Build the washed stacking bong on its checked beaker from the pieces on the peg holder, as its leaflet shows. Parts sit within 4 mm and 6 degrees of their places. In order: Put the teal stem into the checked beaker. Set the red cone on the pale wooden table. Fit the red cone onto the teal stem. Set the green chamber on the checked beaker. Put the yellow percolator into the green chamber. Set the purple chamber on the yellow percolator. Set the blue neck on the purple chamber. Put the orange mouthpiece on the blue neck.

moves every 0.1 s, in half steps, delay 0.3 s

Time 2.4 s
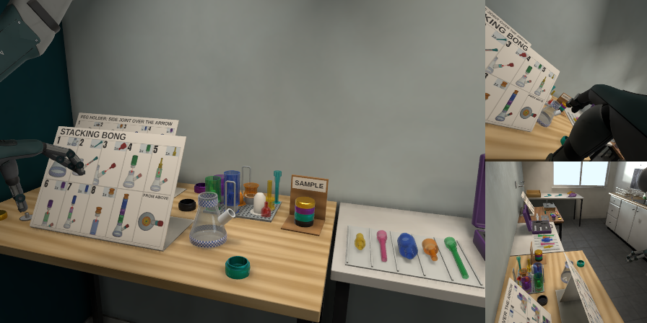C516 R403560414533589533568454556096t515488623i521606624m504606625e415464420

hold
R511494501497502500500
R531484505494504500500
R555470510490506498500
R574458511486508499500
R589450512483508499500
R597448512483508499500
R598446514482506500500
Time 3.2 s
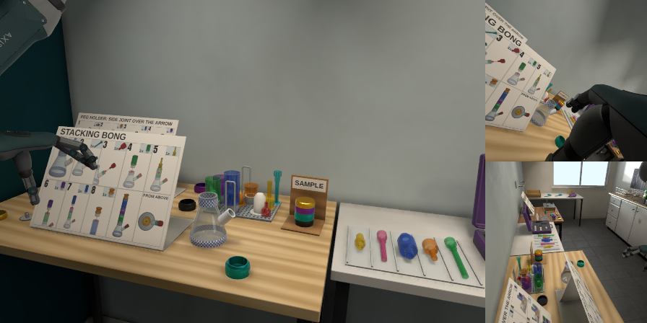C516 R411556415534590527570456557096t515488623i521606624m504606625e418455418

R600444513482504500500
R600444513483502502500
R600446513483502502500
R600446513483500502500
R600446513483500502500
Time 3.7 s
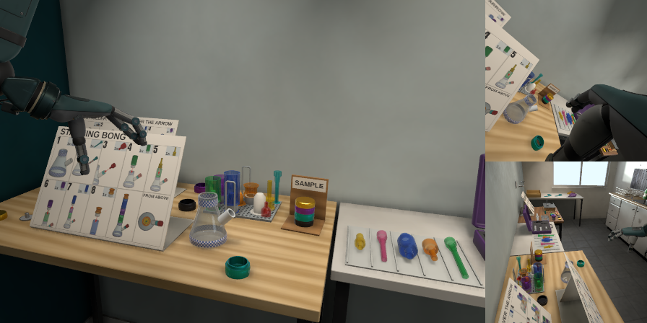C516 R438541418535593510573467559096t515488623i521606624m504606625e419415404

R600446513483498502500
R600446513483498505500
R600448513483496505500
R600448513484496503500
R594450512484496503500
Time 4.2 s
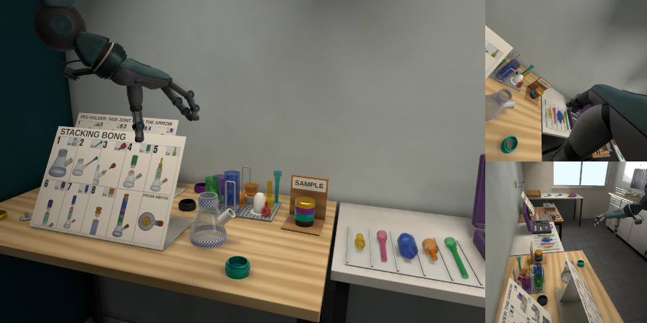C516 R464527421532595496573478564096t515488623i521606624m504606625e412397394

R586452512487494504500
R570462510489496502500
R554472506493496501500
R531484502496498501500
R511494501
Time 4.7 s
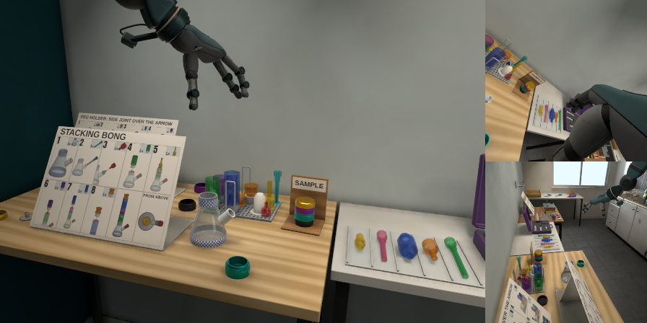C516 R485516423530594486571488569096t515488623i521606624m504606625e410393390

hold
hold
hold
R500500500 B504500504
B515500516
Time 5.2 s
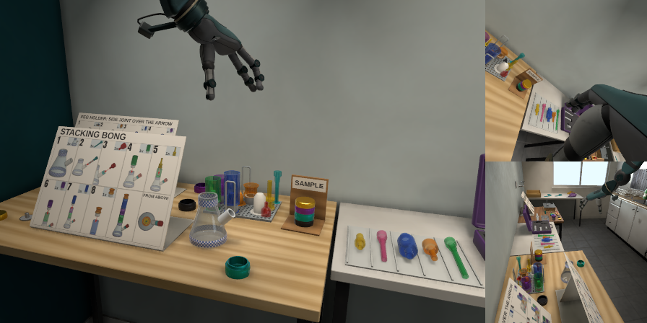C516 R491513424529594483570491570096t515488623i521606624m504606625e411393389

B531501532
R504504507 B545502546
B555503555
R502502506 B560503560
B561503561
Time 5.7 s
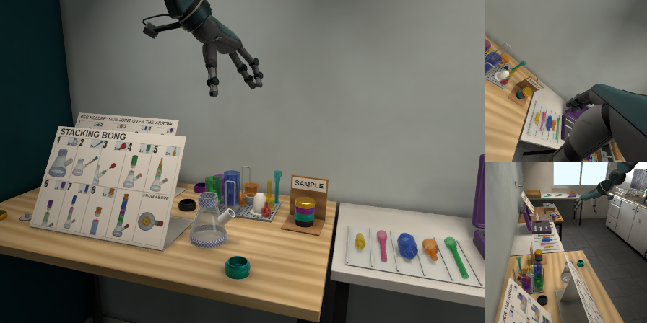C516 R492513438530594485566490574096t515488623i521606624m504606625e414393396

B556503557
B548502549
B535501535
R497498495 B519501519
hold
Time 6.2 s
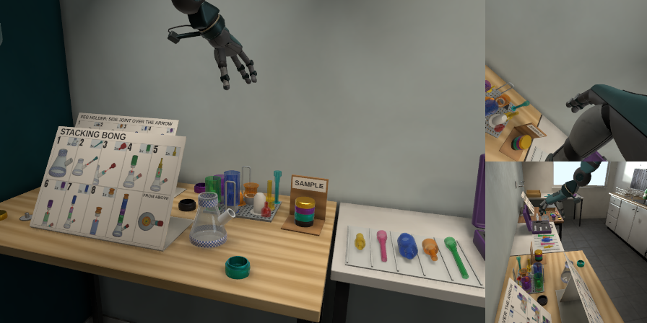C516 R492513494532594492548491587096t515488623i521606624m504606625e425393437

R498496490
hold
hold
hold
hold
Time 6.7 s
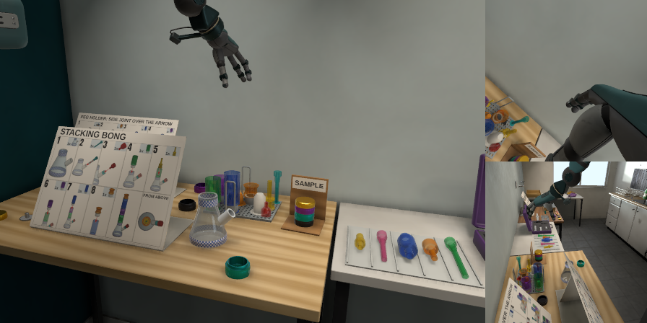C516 R490513501533594493545491589096t515488623i521606624m504606625e426393443

hold
hold
R500506500e500506500
R501518502e500518500
R500530500e500530500
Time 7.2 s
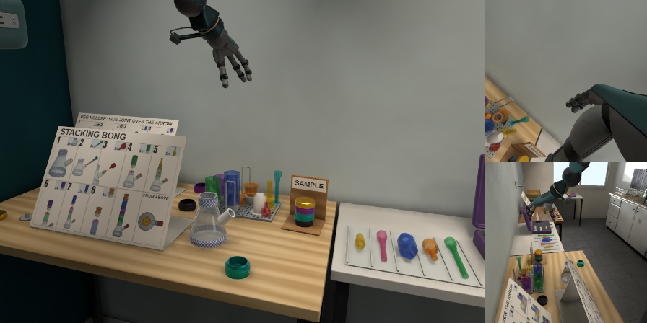C516 R490513501533594493545491589096t515488623i521606624m504606625e425393443

R500540500e500540500
R500550500e503548501
R500556500e503552503
R500554500e503550503
R500546500e501546502
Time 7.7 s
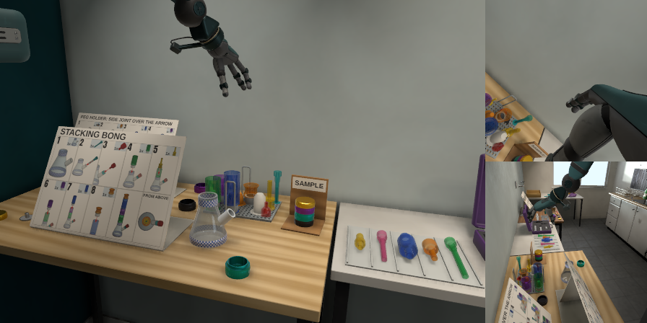C516 R491522501533594493545491589096t515488623i521606624m504606625e426402443

R500542500e500542500
R500540500e499540498
R500542500e500542500
R500540500e499540498
R500540500e499540498
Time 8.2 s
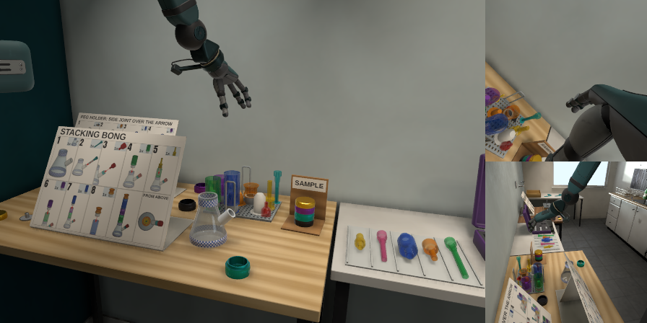C516 R490534501533594493545491589096t515488623i521606624m504606625e426414444

R500540500e499542498
R500544500e500544500
R500542500e499542498
R500542500e500544500
R500544500e500544500
